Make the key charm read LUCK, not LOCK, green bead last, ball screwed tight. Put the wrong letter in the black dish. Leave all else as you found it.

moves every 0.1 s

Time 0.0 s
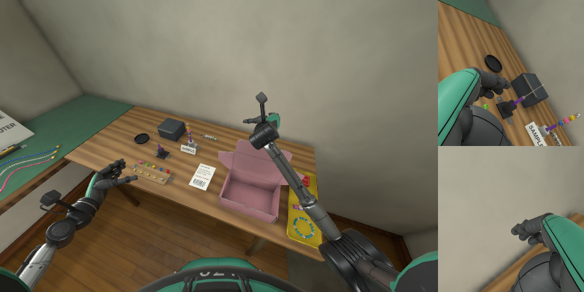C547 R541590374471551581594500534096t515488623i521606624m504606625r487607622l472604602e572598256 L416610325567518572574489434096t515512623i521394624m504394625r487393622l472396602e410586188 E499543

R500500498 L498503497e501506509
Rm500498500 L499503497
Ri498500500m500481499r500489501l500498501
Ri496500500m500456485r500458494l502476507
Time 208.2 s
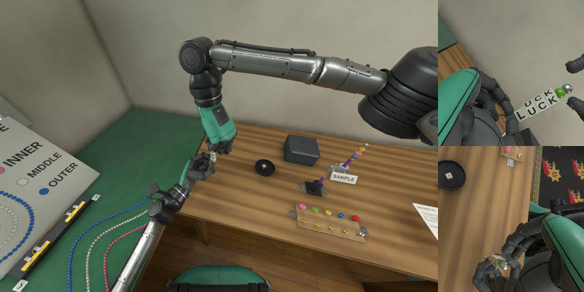C546 R497573326469591527571541443029t515525625i524569626m507569625r490540566l478539559e569523298 L497596327595481526526500404000t518464606i519445608m507456566r490458559l479460553e437604210 E500538

hold
R499502500t500504500i500496500m500497500
R499505500t500506500i500494500m500495500
R500505500499501500500t500506500i500494500m500495500
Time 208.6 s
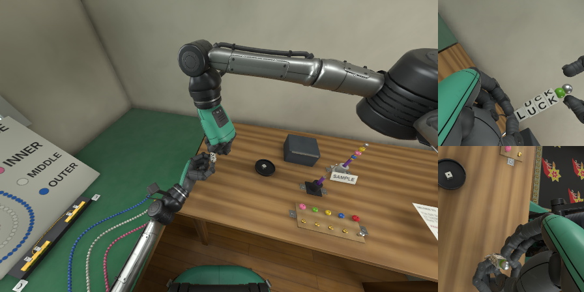C546 R496575326469591527571541442021t515529625i524564626m507565626r490540566l478539559e568524298 L497596327595481526526500404000t518464606i519445608m507456566r490458559l479460553e437604210 E500538

R500503500t500506500i500494500m500494500
R500502500500500500500t500505500i500494500m500494500
R500501500t500505500i500494500m500494500
Rt500506500i499494500m500494500
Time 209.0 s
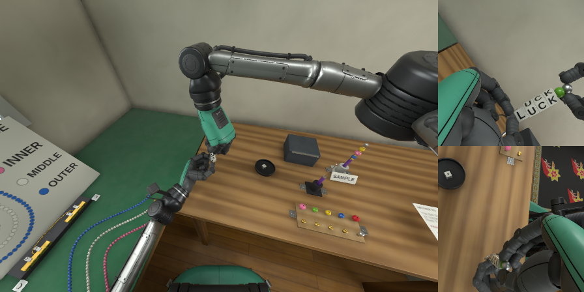C546 R496576326469591527570541442008t515535625i524557626m507559626r490540566l478539559e568524298 L497596327595481526526500404000t518464606i519445608m507456566r490458559l479460553e437604210 E500538

Rt500506500i499493500m500494500
Rt500503499i500497499m500498499
Rt500508497i499497498m499497497r500500498l501500499
Rt501510496m499496497r500500497l501500497
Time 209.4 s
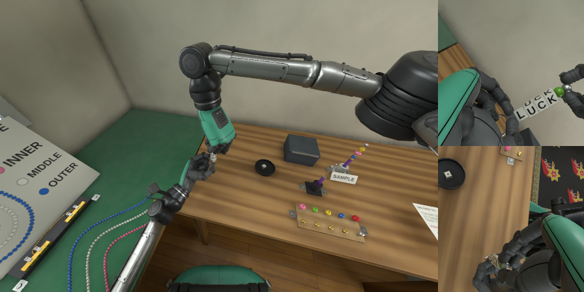C546 R496576326469591527570541442006t515536625i524555626m506558626r490540565l479539559e568524298 L497596327595481526526500404000t518464606i519445608m507456566r490458559l479460553e437604210 E500538

Rt500507497m500497498r500500497
Rt500505498r500500497l500500498
Rr500500497l500501498
R500499500500502500500t500507499i499496499m500496499r500501498
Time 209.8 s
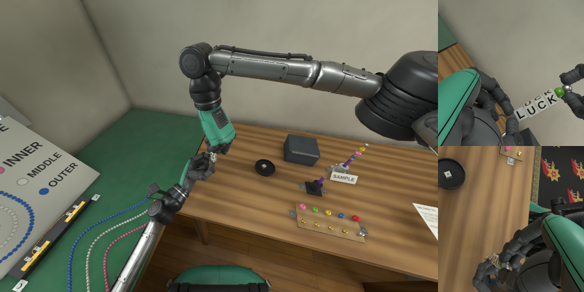C546 R496576326469591527570541442006t515536624i524556626m506558625r490540561l479540555e568524298 L497596327595481526526500404000t518464606i519445608m507456566r490458559l479460553e437604210 E500538

R500499499500511500500t501509498r500501498l500501498
R499499499500522500500r500501498l500501498
R498500498501537501500i499495498m500495498r500501497l500501498e500499500
R497500497501548501500l500501498
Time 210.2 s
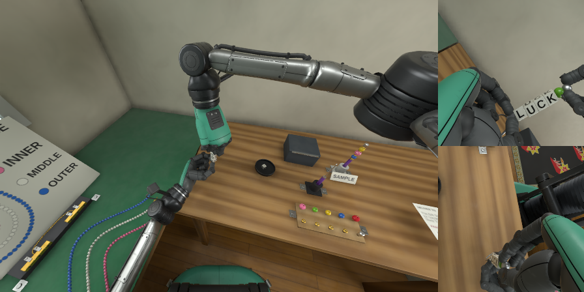C546 R496575326482591538542542419005t515536625i524555626m507558626r490541559l478541553e568524298 L497596327595481526526500404000t518463606i519445608m507456566r490458559l479460553e437604210 E500538

R497500498501553500500t501509497r500501498
R496500499500553500500t501510496m499494497l500500499e500500500
R496500499500554500500t501511496m499493497r499501498l500500499e503497499
R496499500501554500500t501512496i499495498e504497499
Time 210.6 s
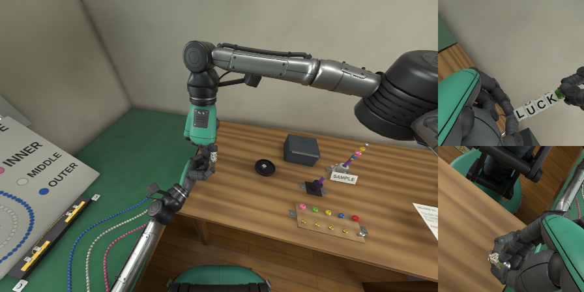C546 R496576325514591539473542413004t514537624i524555625m506557625r490542557l478542551e568524298 L497596327595481526526500404000t518463606i519445609m507456566r490458559l479460553e437604210 E500538

R496500501501554500500e507496498
R497500502501554500500t502511497m500496498r500501499
R497500502501553500500i498494498
R497499502501553501500e509493497
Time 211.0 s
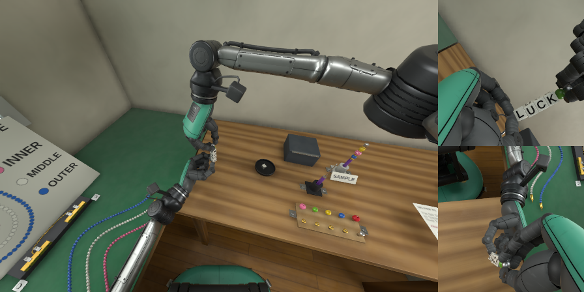C546 R495575326539590519420543458003t514537624i524555625m506555625r490543556l478542551e570522298 L497596327595481526526500404000t518463606i519445609m507456566r490458559l479460553e437604210 E500538

R498500503501554501500 Li501504497
R499500504501554500500
R500500504501554500500e507488496
R500500504501554500500e506484495 Lt500496498r500499499
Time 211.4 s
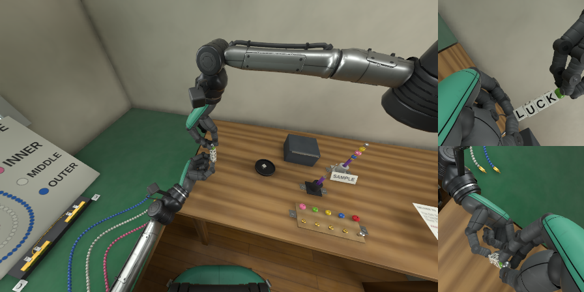C546 R495575326541590487414543528002t514538624i524555626m506555625r490543556l478542551e573519296 L497596327595481526526500404000t518463606i519445608m507456566r490458559l479460553e437604210 E500538

R501499503501554500500e504487496 Li501505497m500500499l500499499
R502499503501554500500
R503500503501554500500e500487497 Lr500500499
R503500503500554500500
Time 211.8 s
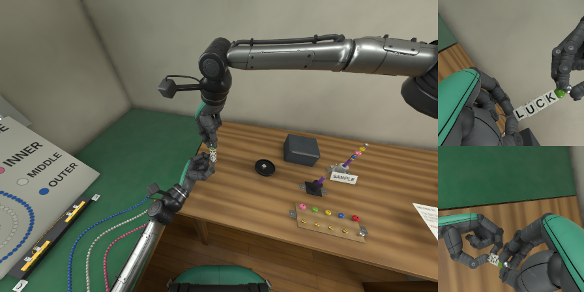C546 R495575327520590462459543581002t514538624i524555626m506556625r490543556l478542551e575513294 L497596327595481526526500404000t518463606i519445608m507456565r490458558l478459552e437604210 E500538

R503500502500554500500e498486496 Lt500497499i501504498
R503499501501554500500 Lm500500501r500500501l500501501
R504499500501554500500
R504500499501553500500t504510496i498493497m500497499e492489498
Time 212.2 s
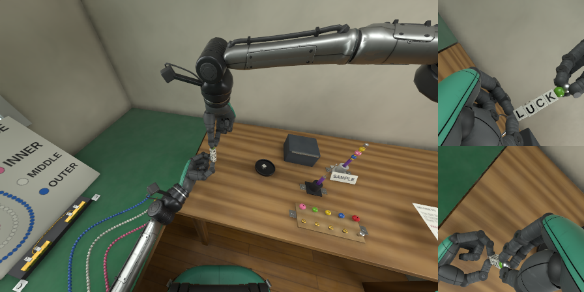C546 R496575327487591460528542586002t514538624i524555626m506555625r490543556l478542551e574509293 L497596327595481526526500404000t518463606i519445608m507456566r490458558l478460553e437604210 E500538

R504500499500553500500e490488498
R503500498500554500500
R503500498500554499500
R502500497500552499500
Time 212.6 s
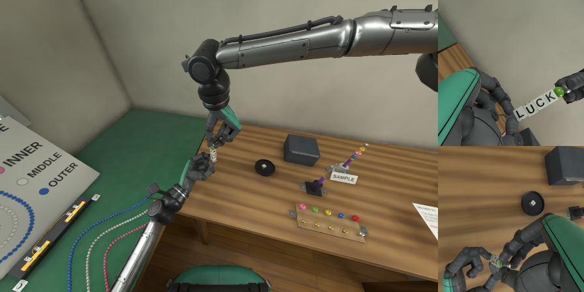C546 R496575327464591480581541542003t515538624i523555625m506556625r490543556l478542551e570505293 L497596327595481526526500404000t518463606i519445608m507456566r490458559l478460553e437604210 E500538

R502500497500543500500e490495500
R501500498500532500500t501510497
R500500499500517500500
hold
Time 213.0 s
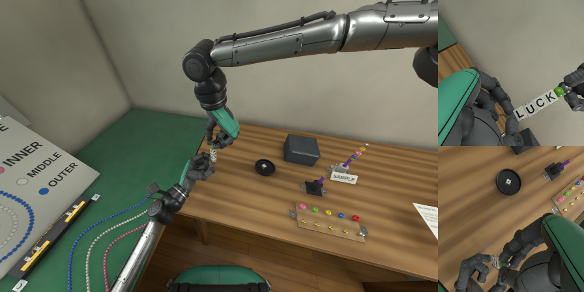C546 R496575327459591496591541508003t515538624i523555625m506556625r490543556l478542551e568503293 L497596327595481526526500404000t518463606i519445608m507456566r490458559l478460553e437604210 E500538

Rt501508498i499494498m500498499 Lt500496498
R500500500500500500500t501510497i499493498m500497499 Li500505497m500500499r500500499l501499499
Lt501495498i501506497m500500498r500499498
Rt500507498i499495498m500498499 Lt500494497i501506496l500499498
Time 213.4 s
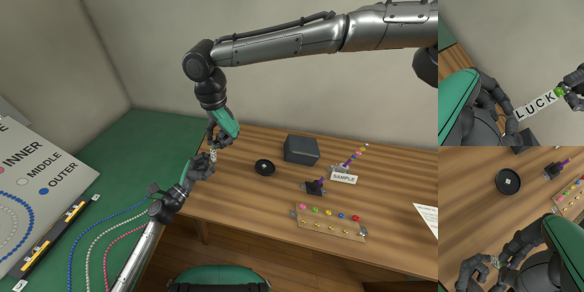C546 R496575327459591496591541508002t515538624i524555626m506556625r490543556l478542551e568503293 L497596327595481526526500404000t518463606i519445608m507456564r490457557l479459552e437604210 E500538

Rt500502499i499498499m500499499 Lt501494497m500499498
Rt500499500i500501500m500501500 Li501507496r500500499
Rt500498500i500502500m500502500
Rt500498500i500502500m500503500 Lt501495498i501505497
R500500499t500498500i500502500m500503500 Lt501497498i501503498m500501501l501500501
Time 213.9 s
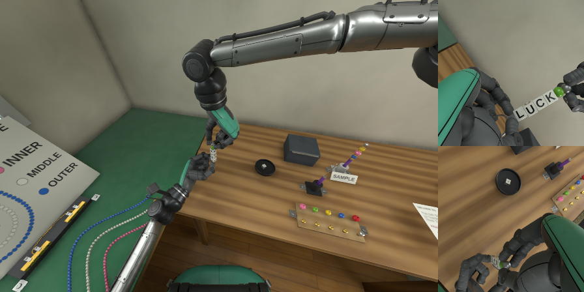C546 R496575327459591496591541508007t515535624i524557626m505558625r490543556l478542551e568503293 L497596327595481526526500404000t518463606i519445608m507455563r490457556l478458551e437604210 E500538

Rt500495500i500507500m500506500r500499501l500499501 Lt500497498m500501502r500501502
Rt500490500i500511499m500510500r500499502l500500503 Lm500501503l501501502
Ri500510500m501508501r500498506l500499504 Lr500501502
Rm501505501r500499504l501497504
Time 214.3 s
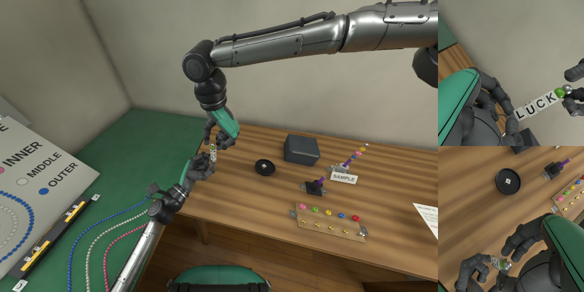C546 R496575327459591496591541508025t515527624i524567625m506567625r490542558l478541554e568503293 L497596327595481526526500404000t518464606i519445608m507456566r490458558l479459553e437604210 E500538

Rr500497504l501498505
R500500500m500501500r500498503
R500499500500498500500r500499503
R500495501500489500500l501500502
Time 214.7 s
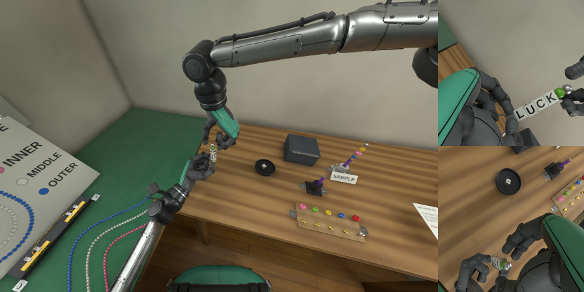C546 R496575327459591495591541509029t515525624i524569626m506569625r490539563l478539558e568503293 L497596327595481526526500404000t518464606i519445608m507456566r490458559l479459553e437604210 E500538

R500491501500478500500r500501502
R499491502500463500500
R497495502499452500500e508502499
R497498503499447500500e508504500
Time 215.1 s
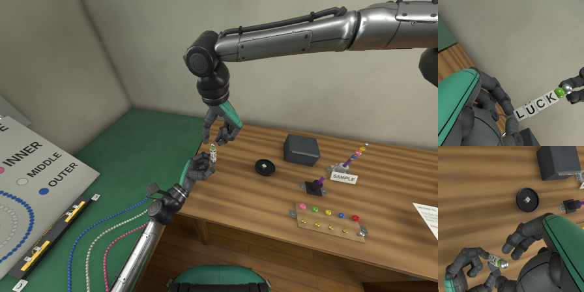C546 R496572327466591476575542551029t515525624i524569626m506569625r490540565l479539560e570504292 L497596327595481526526500404000t518464606i519445608m507456566r490458559l479459553e437604210 E500538

R497499503500447500500r500500501
R496499501500447500500
R496501500500446500500e507510502
R496500500500446500500e507508501
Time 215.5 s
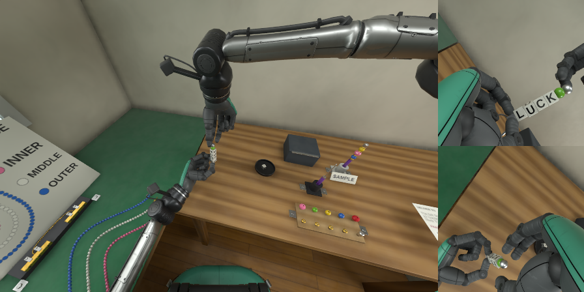C546 R495572327493591458518542589029t515525624i524569626m506569625r490540566l479539560e574508293 L497596327595481526526500404000t518464606i519445608m507456566r490458559l479459553e437604210 E500538

R496500499499446500500e505510502
R496500498499446500500e503511503
R497501497499446500500e502512503
R497499497500447501500
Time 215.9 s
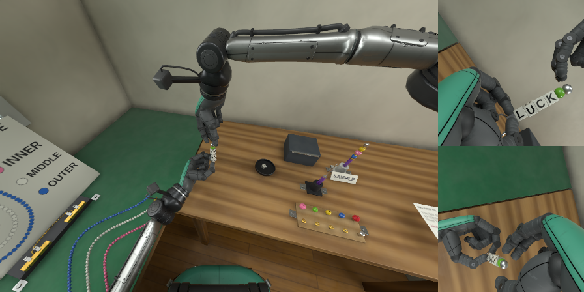C546 R495572326525590465450544575029t515525624i524569626m506569625r490540566l479539560e574512294 L497596327595481526526500404000t518464606i519445608m507456566r490458559l479459553e437604210 E500538

R498500496500447501500
R499501496499446500500
R500501495499446500500e495511504
R500500496499446500500e494508503
